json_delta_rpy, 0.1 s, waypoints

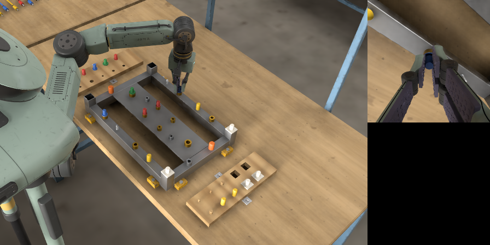R 767 5 77, 1 0 -100, -49 87 -1, 9. Base. Camera -139 -736 1146, 54 42 -73, 67 -74 6

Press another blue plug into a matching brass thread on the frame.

{"arm": {"position": {"x": 0.0, "y": 0.0, "z": -8.1}, "rotation": {"roll": 0.1, "pitch": 0.7, "yaw": -0.7}, "grip": 0.00}, "base": {"forward": 0.0, "left": 0.2, "turn_left": 0.0}}
